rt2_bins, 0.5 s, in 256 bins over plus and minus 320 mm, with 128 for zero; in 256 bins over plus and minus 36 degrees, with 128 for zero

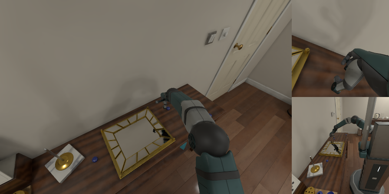R 404 658 843, 0 -2 -100, 47 88 -2, 27, tips 15 17 109, 16 74 108, 6 43 73. Base. Head 57 46. Camera -16 241 1514, 38 59 -72, 84 -54 0

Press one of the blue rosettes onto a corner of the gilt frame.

0 163 126 122 130 128 105 186 128 127 128 128 129 128 128 128 129 128 128 128 128 128
